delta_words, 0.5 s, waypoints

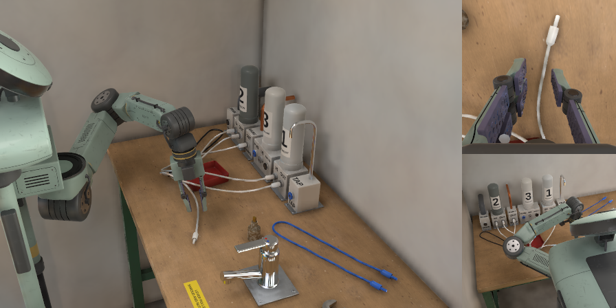R -93 862 1185, 16 98 -8, -98 15 -16, 30. Base. Camera 949, 0 51 86, 100 -1 0

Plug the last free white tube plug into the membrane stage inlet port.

R left 2 down 16 near 25 tipnear 4 cw 13 tipleft 8 B500500500
